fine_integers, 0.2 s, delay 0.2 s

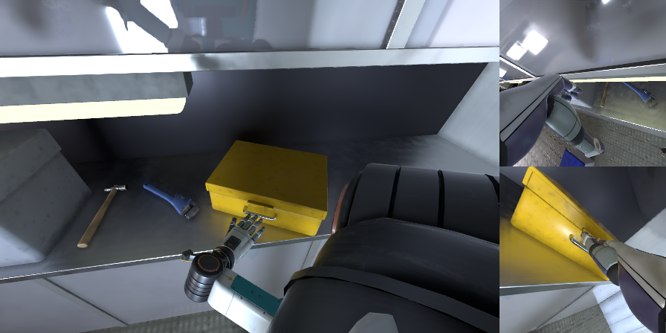R 292 -299 79, 4 -34 -94, 12 -93 34, 25, tips 59 102 75, 26 139 95, 5 147 100, -18 141 93, -39 118 84. L 444 -80 646, 0 0 -100, -100 0 0, 93, tips 15 10 122, 21 -103 119, 4 -105 123, -13 -106 119, -28 -102 98. Camera 79 -68 666, 47 -62 -63, -80 -60 0
29188,-29943,7914,27865,1735,342,2527,5880,10243,7452,2628,13851,9453,458,14689,9992,-1754,14085,9339,-3889,11811,8405,44430,-7980,64587,22215,-22193,-17,9310,1501,976,12201,2124,-10343,11904,398,-10493,12290,-1253,-10559,11938,-2836,-10154,9840

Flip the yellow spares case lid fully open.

29848,-32124,5946,27865,1738,337,2681,5580,10343,7552,2690,14007,9206,408,14936,9665,-1775,14115,9293,-4029,12133,8050,44424,-7973,64591,22235,-22170,-18,9310,1500,976,12201,2124,-10343,11904,398,-10494,12290,-1253,-10559,11938,-2836,-10154,9840
